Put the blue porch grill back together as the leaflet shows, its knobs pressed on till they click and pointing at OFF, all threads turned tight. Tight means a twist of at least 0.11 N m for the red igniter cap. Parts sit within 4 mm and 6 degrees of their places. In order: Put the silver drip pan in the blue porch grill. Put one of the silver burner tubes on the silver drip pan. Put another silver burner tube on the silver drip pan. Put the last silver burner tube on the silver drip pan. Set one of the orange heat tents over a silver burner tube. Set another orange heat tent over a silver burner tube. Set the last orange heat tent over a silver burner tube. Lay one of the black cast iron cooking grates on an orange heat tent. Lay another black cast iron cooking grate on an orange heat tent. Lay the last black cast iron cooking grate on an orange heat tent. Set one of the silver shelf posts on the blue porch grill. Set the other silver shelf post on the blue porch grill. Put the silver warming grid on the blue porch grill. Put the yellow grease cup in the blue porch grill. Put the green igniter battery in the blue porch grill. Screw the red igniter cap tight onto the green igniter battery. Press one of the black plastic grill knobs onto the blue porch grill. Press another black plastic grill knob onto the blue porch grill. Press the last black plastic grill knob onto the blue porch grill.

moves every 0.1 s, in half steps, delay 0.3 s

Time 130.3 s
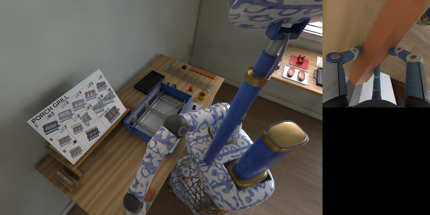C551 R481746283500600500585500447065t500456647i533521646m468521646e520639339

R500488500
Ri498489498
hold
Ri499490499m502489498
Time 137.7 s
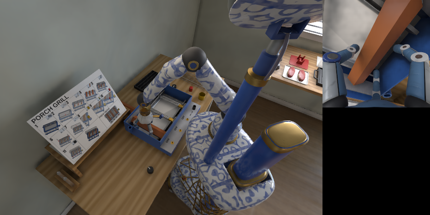C551 R486727393501600499448499414088t500448647i545527646m455526646e538600392

R544456546499502502500
R518472551501502503500
R488482556
R466486562
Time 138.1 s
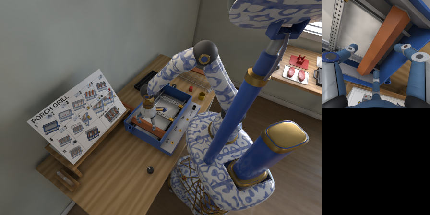C551 R493713399499600499448499415093t500445647i547527646m453527646e551592393

R440486571502500501500
R418488578501500503500e456540532
R408494581
R407502583501500503500
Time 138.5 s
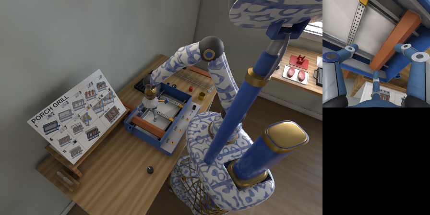C551 R489709411499600499448499415094t500445647i547527646m453527646e549594399

R407508583
R408514581
R411522578503500503500
R418530572
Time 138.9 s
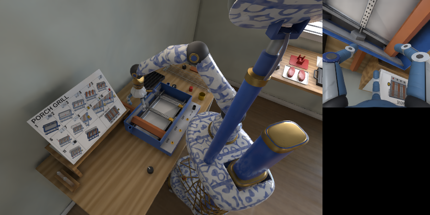C551 R471708427498600499448498415094t500445647i547527646m453527646e540604405

R443550548
R470572524
R488582508
R495584502
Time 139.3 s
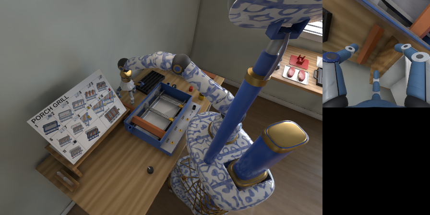C551 R451713445497600499447498415094t500445647i547527646m452527646e525632414

R498574499501500503500
R500560500
R500538500
R500518500
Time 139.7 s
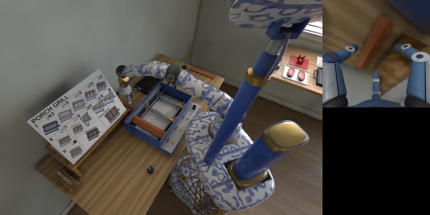C551 R449729447497600500447498415094t500445647i547527646m452527646e522641416

hold
hold
R500500500
hold
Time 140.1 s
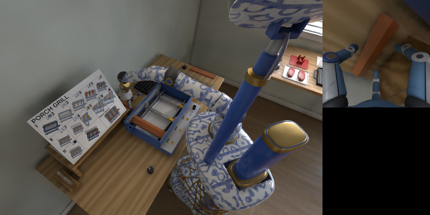C551 R449738447496600500447498415094t500445647i547527646m452527646e521646416

hold
hold
R490512498
R483524495498500499500
R486534496
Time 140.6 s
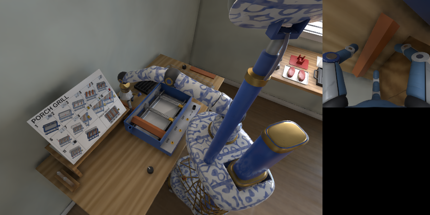C551 R449738447496600500447498415094t500445647i547527646m452527646e521646416

R494534498
R500536500
R500536500
R500526500
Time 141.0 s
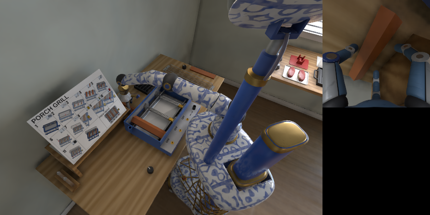C551 R446743446496600499447497415094t500445647i547527646m452527646e519654416

R500516500
hold
Rt500503500i497498501m503499500
Rt500505500i495497501m505498500
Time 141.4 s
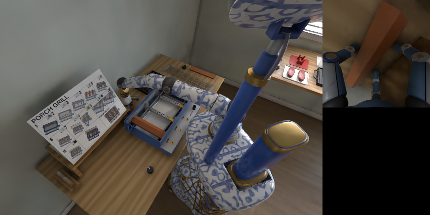C551 R446749446496600499447497415094t500445647i548527646m452527646e519659415

hold
Rt500505500m504497500
Rt500505500i495497501m504497500
Rm504497500
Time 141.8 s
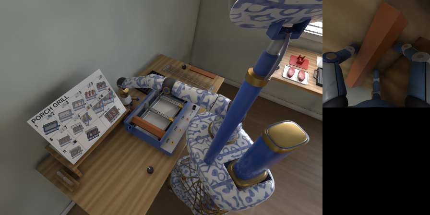C551 R446749446497600499447497415090t500446647i547528646m456526646e518660415

Rt500505500i499499500m504498500
Rt500505500m504498500
Rm504498500
Rt500505500m504498500
